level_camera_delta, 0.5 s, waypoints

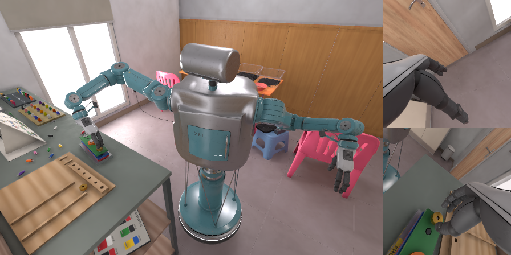R -465 569 718, 0 100 0, 68 0 -74, 35, tips 15 22 124, 24 72 125, 6 72 126. L 585 627 538, 0 100 0, 31 0 95, 96, tips 15 12 123, 21 -106 124, 4 -106 125. Base. Camera 676, -1 56 83, 100 1 0

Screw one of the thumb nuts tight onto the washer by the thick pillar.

R500524501500500500500t500500500i500500500m500499500 L500500500 B500500500
